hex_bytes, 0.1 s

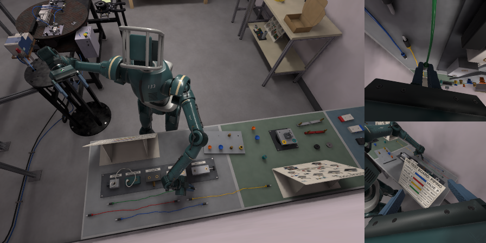R -532 738 587, 57 58 -59, -51 -32 -80, 110. L 89 1176 169, 70 71 -5, 7 1 100, 12. Base. Camera 2099, 2 88 48, 100 -3 0

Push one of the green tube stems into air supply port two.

80080080080080080000080282073D8018BB792FF6800800800
